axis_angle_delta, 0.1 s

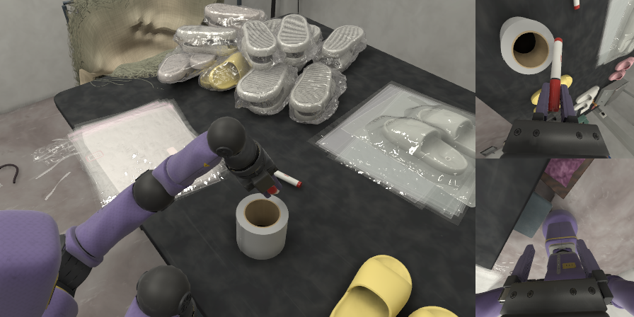R 393 15 135, 0 0 -100, 0 -100 0, 68. L 510 306 201, 43 23 -87, 74 46 48, 16. Camera 518 -190 744, -11 72 -69, 99 13 -1

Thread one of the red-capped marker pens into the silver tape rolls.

right position: 0.0 0.0 0.0
left position: -1.5 0.0 1.2; rotation: -0.86 -0.20 0.47 18.5; gripper: 0.0
